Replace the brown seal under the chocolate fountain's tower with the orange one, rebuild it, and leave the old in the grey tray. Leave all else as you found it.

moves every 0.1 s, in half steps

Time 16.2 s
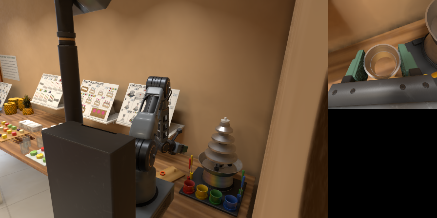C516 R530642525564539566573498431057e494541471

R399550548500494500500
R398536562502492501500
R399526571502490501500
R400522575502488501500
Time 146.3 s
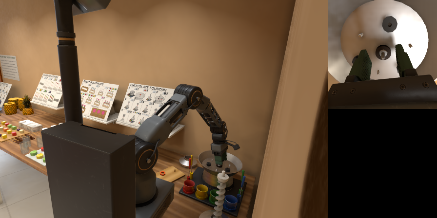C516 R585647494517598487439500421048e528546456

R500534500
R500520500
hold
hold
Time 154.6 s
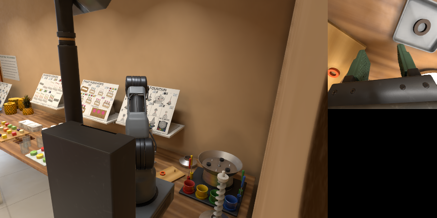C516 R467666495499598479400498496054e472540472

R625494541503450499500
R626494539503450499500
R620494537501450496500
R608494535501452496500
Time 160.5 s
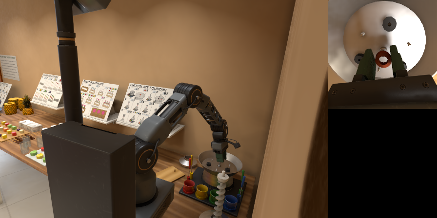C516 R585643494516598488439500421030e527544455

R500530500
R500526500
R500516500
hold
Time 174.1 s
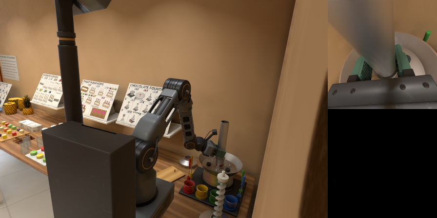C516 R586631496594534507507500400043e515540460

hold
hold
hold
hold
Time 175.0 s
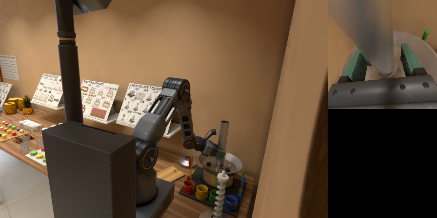C516 R583630496594534506507500400066e515539460

R444480496503504503500
R442480490506510508500
R455486478511522518500
R467492467518534527500
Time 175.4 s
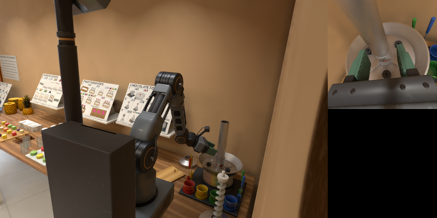C516 R572627492590543498495506400048e507533458

R478496461522540535500
R482498460521542537500
R490498463522542539500
R497500467524540540500
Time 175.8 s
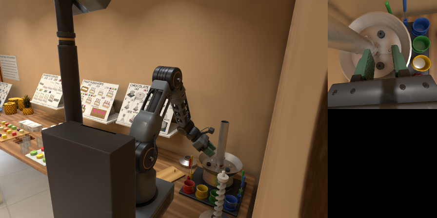C516 R569626484572567482462516409035e505527451

R503502472526538541500
R507504475526536541500
R512506477529536540500
R516510478531536538500
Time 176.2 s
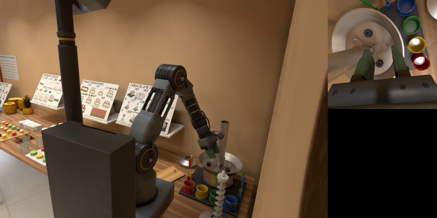C516 R571627479544588482435518426035e508524444

R519514481534534535500
R524518487537534534500
R530520493538534532500
R536524500538534530500
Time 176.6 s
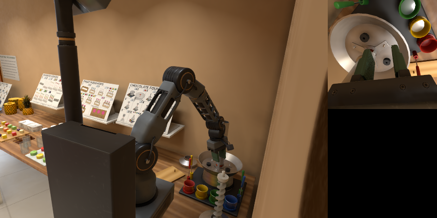C516 R577631476518598499415516450035e515526439

R544530509539536528500
R551536518538538526500
R553540525535540527500
R548544527533540528500
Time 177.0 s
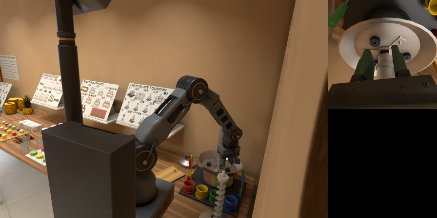C516 R587639481502597523402506480035e528534438

R530544523523528521500
R513540517511514510500
R503524510505506504500
hold
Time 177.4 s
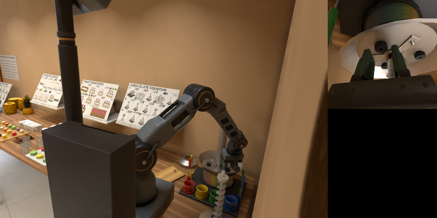C516 R590646484497595531400500491035e536542440

hold
hold
R499510502
R501520503
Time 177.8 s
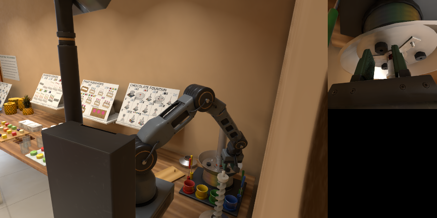C516 R590647484497595531400500491035e536542440

R501524503
R499520502
R500512500
R500504500
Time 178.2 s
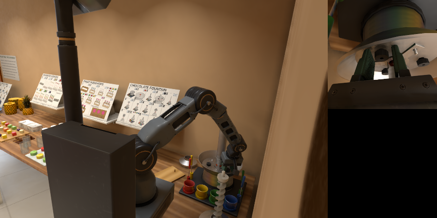C516 R590651484497595531400500491035e537545441

hold
R500498500500500500482
R500500500
hold
hold
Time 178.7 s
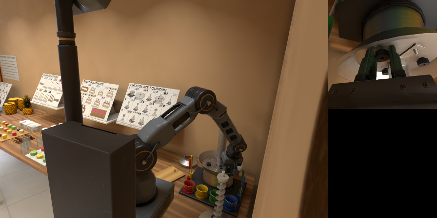C516 R590651484497595531400500491025e537545441

hold
hold
hold
R500500500500500500490
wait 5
R501484503500494500500
R504468506500486500500
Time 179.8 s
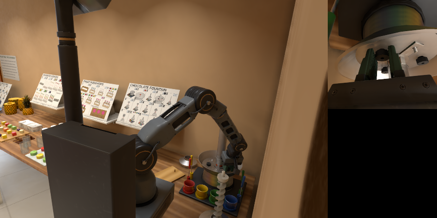C516 R591648484496595531401500488025e537544440

R511470512500468500500
R515482518500450500500
R518490521500442500500
R516490520500440500500
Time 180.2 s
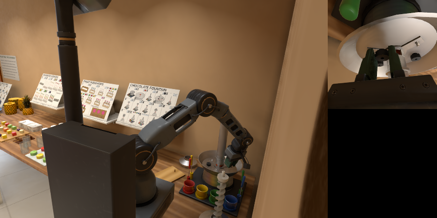C516 R594644488486595527412500453025e539548442

R513494524500440500500
R510498527500440500500
R507502528500440500500
R506504525500444500500
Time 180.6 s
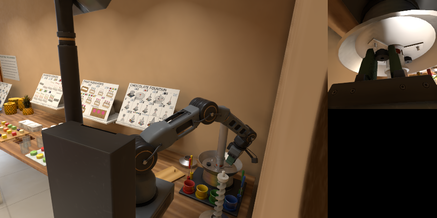C516 R596644493475595518441500419025e543557446

R505510521500454500500
R503514516500468500500
R502510507501482498500
hold
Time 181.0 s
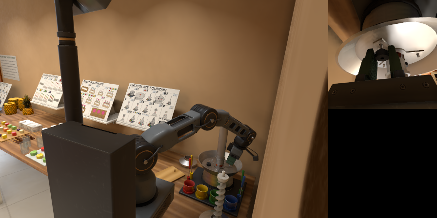C516 R597646496472595513459500409025e544565450

hold
hold
R502502501
hold
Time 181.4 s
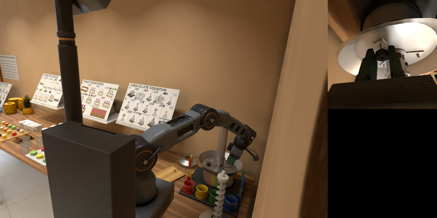C516 R597646496472595513458500409025e544565450

hold
hold
R500502500
R500506500
R500508500499500502500
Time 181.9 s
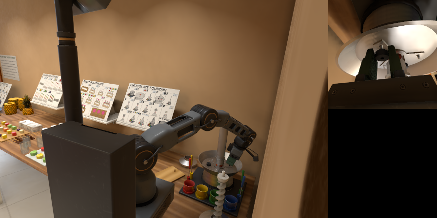C516 R597647496472595513458500409025e544566450

R500510500
R500510500
R500510500
R500508500
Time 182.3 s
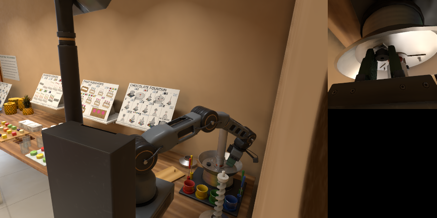C516 R597649496471595513458500409025e545567450

hold
R500500500
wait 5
R500500500500500500511
hold
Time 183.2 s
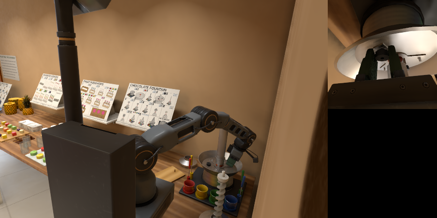C516 R597649496471595513458500409025e545568450

hold
hold
hold
hold
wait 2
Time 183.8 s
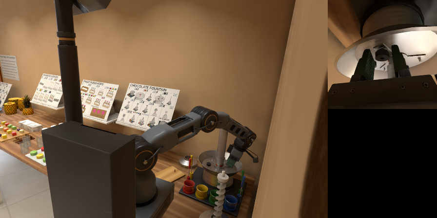C516 R597649496471595513458500409036e545568450

R504480499499504497500
R510458501497510497540
R518452510494526492540
R526462517490544486540
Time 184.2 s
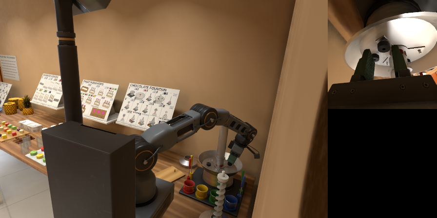C516 R599642497476596513450499413036e544564450

R528480516488554485540
R526496509487556487540
R519506494481552489500
R511508481475548491500
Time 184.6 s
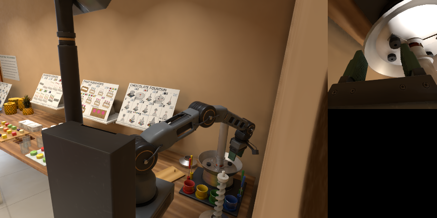C516 R604640499490599509420497440069e542563451

R505506479482548498500
R507504486491552501500
R512502496498556499500
R516502508503558499500
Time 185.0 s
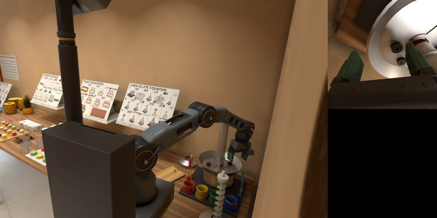C516 R606641495493600503405494469082e542563451

R516498514506560500500
R518496517508558501500
R514496513506552500500
R509500510504542499500
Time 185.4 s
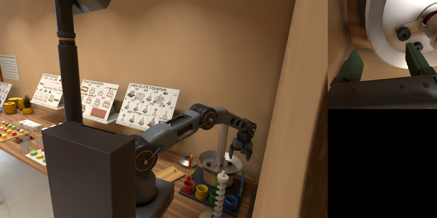C516 R610641499496599510401495516082e543565451

R502516507503526499500
R497528503503514499500
R496524501
hold
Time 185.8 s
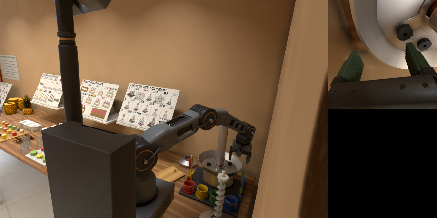C516 R610645500498599512404495529082e543566451

hold
hold
R501506485
R503512472
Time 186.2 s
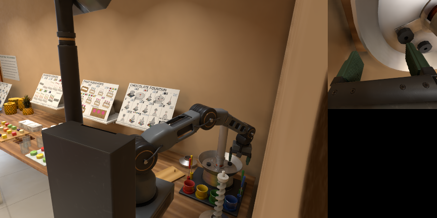C516 R610646497498599512404495529082e544565451

R503516478
R499514491
R486512497497500501500
R477512500
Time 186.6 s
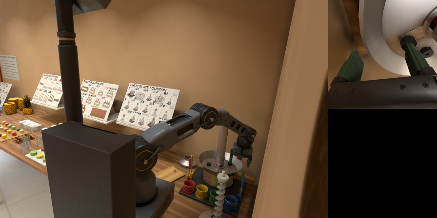C516 R609647495498599512405495529081e544564449

R475512512
R486512527
R505512529
R522512522501500498500
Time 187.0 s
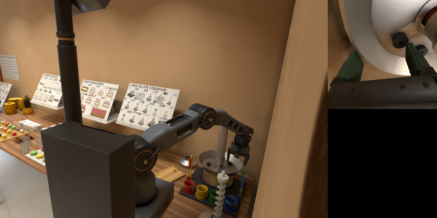C516 R607647499497599511404494529082e543565451

R528512503
R528512486
R513512475
R497512472
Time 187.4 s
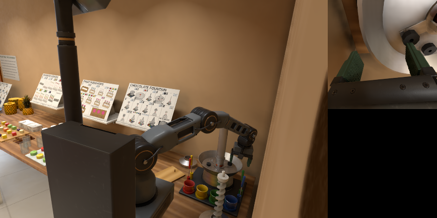C516 R611647497497599512405493529082e545569451

R481512481
R470512494
R474512514
R486512527
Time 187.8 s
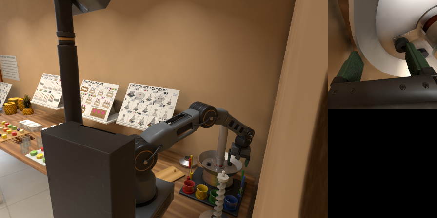C516 R607647496497599512404494529082e543563450

R507512530
R522512522
R528512505
R528512486
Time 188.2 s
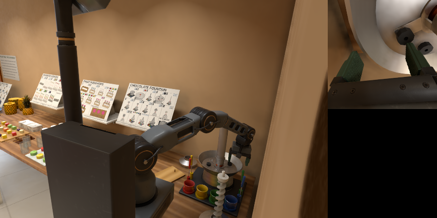C516 R610647499496599511404493529082e544569452

R515512476
R498512470
R481512481
R472512495
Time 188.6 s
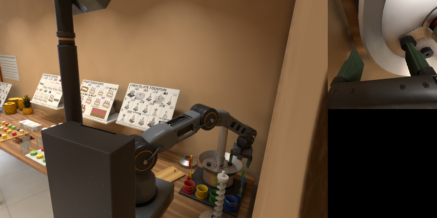C516 R609647495497599512405494529082e544565449

R476512515
R486512527
R505512529
R522512522
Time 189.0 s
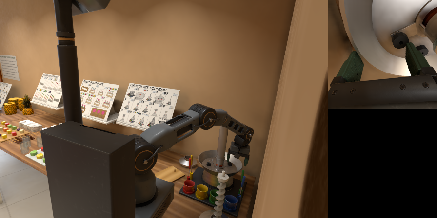C516 R607647499496599511404493528082e543565451

R528512505
R527512488
R513512475
R498512470
